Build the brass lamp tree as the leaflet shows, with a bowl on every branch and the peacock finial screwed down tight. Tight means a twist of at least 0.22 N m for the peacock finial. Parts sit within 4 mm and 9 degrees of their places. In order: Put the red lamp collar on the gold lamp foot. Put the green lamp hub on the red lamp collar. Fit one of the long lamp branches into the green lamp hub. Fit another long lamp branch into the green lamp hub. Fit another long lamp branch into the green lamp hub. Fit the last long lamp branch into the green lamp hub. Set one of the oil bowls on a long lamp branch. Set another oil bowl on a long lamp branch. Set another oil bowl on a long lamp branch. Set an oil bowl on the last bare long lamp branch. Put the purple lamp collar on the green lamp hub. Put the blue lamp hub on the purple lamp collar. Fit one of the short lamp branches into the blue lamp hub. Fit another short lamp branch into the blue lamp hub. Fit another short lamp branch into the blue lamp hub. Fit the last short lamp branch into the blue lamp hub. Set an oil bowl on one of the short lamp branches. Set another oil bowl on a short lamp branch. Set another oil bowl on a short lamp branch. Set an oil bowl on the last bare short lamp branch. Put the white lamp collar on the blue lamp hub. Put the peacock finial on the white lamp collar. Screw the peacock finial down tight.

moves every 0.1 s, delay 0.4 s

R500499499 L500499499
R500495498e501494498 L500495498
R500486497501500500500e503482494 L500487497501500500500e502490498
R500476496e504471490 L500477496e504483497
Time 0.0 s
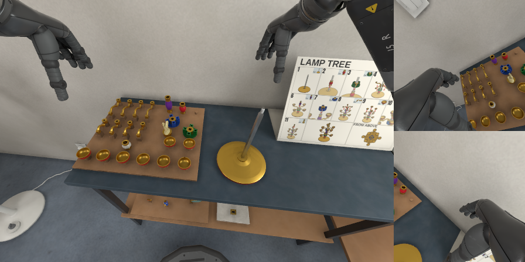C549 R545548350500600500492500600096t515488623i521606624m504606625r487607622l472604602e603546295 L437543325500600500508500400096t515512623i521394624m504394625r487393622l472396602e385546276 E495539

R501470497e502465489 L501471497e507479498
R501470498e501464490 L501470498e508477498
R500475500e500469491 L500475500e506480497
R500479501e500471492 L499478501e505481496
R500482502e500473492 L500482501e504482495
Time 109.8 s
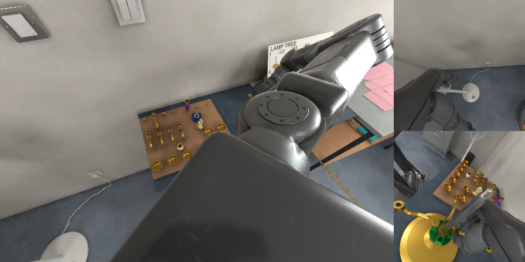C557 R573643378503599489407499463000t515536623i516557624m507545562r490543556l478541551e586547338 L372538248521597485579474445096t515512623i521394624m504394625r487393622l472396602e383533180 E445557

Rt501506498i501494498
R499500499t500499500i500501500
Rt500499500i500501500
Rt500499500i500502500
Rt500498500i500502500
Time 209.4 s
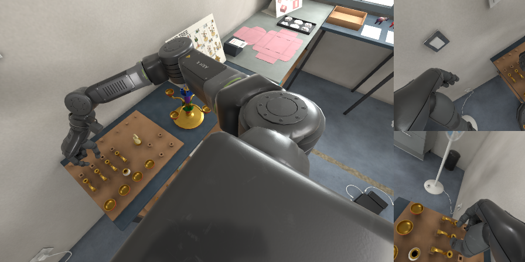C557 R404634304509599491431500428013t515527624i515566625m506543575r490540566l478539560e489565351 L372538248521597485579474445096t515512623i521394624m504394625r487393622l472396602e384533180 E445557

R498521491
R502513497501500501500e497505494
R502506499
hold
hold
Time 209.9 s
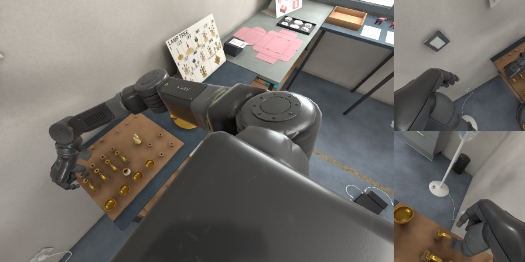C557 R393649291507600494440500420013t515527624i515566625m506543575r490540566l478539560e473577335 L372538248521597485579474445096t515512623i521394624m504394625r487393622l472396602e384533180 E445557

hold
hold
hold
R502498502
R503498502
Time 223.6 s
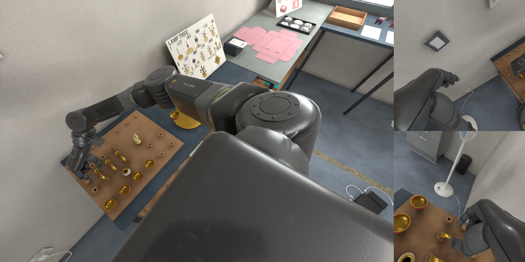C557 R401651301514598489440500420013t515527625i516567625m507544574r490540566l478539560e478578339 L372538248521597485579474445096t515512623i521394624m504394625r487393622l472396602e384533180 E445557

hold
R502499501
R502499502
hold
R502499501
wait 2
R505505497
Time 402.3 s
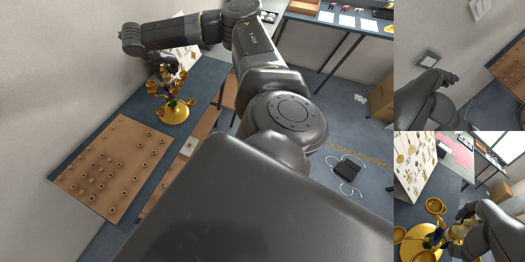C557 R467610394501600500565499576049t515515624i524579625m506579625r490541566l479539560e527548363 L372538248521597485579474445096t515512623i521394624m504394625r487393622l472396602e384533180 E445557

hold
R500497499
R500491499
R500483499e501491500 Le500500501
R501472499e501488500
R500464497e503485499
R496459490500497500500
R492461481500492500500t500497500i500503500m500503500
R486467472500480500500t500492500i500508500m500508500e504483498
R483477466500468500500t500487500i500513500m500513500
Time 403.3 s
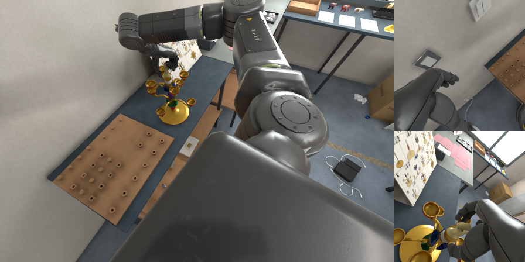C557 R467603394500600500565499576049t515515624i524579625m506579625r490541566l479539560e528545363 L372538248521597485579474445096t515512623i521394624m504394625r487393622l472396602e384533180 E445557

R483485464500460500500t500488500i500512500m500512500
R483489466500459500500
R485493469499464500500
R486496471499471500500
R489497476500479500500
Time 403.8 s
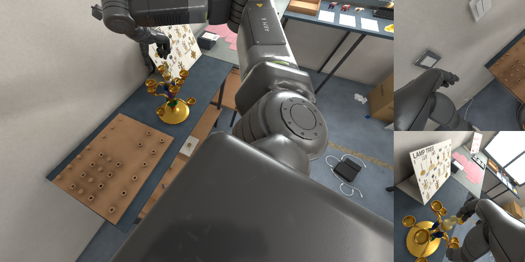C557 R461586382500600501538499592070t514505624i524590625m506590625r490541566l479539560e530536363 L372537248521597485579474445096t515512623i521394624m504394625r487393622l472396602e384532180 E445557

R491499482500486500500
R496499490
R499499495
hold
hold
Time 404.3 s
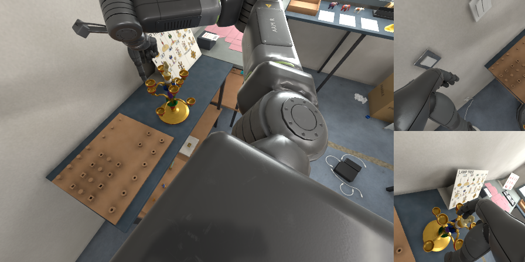C557 R454584369501600501487499599080t514500624i524594625m506594625r490541566l479539560e535536362 L372537248521597485579474445096t515512623i521394624m504394625r487393622l472396602e384532180 E445557

hold
hold
hold
R500500500
hold
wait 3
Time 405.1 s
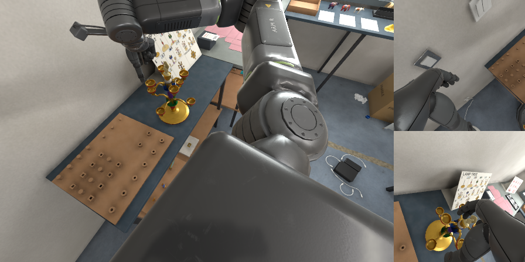C557 R453584367500600500484500599080t514500624i524594625m506594625r490541566l479539560e534536362 L372537248521597485579474445096t515512623i521394624m504394625r487393622l472396602e384532180 E445557

hold
hold
hold
hold
hold
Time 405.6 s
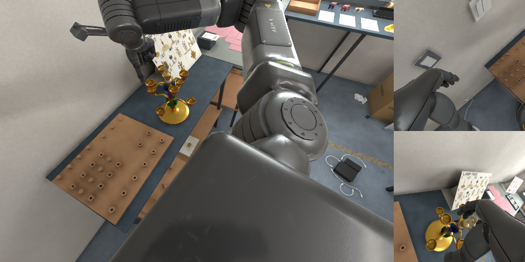C557 R453584367500600500484500599080t514500624i524594625m506594625r490541566l479539560e534536362 L372537248521597485579474445096t515512623i521394624m504394625r487393622l472396602e384532180 E445557

hold
hold
hold
hold
hold
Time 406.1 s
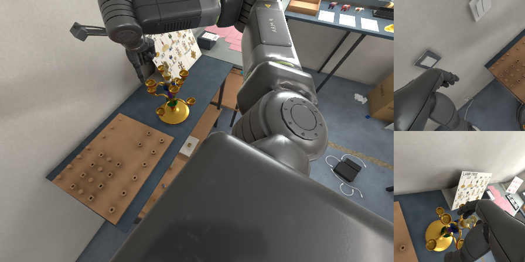C557 R453584367500600500484500599080t514500624i524594625m506594625r490541566l479539560e534536362 L372537248521597485579474445096t515512623i521394624m504394625r487393622l472396602e384532180 E445557

done
